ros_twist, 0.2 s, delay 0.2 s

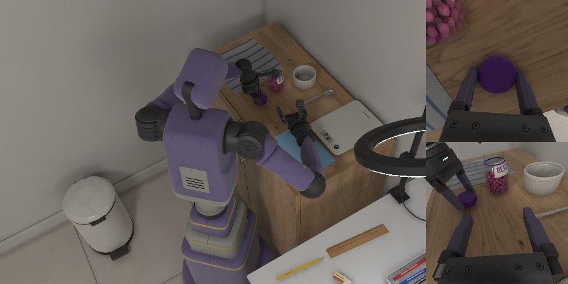R 387 -205 62, 86 49 -14, 50 -87 0, 68. L 446 -76 24, 7 -27 -96, -97 -24 0, 50. Camera -768 -455 1463, 54 27 -80, 29 -95 -13

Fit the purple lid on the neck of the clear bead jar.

right_twist: {linear: {x: 0.002, y: 0.001, z: 0.000}, angular: {x: 0.00, y: 0.00, z: 0.00}}
right_gripper: {position: 0.068}
left_twist: {linear: {x: 0.004, y: 0.003, z: 0.214}, angular: {x: -0.08, y: 0.14, z: -0.45}}
left_gripper: {position: 0.040}
